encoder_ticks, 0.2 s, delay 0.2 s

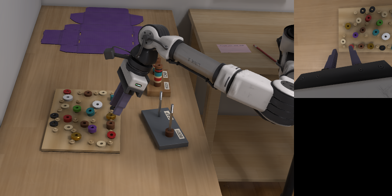R joints -79 100 78 107 95 83 -51, 750 225 138, 39 14 -91, 36 -93 1, 35. Torso joints 580. Base. Camera 570 1344 866, 7 -85 -52, -99 -12 6
1144,3182,2930,3269,3134,2990,1470,35,580,0,0,2048

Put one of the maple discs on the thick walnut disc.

1185,3128,3009,3209,3206,2925,1501,35,580,0,0,2048
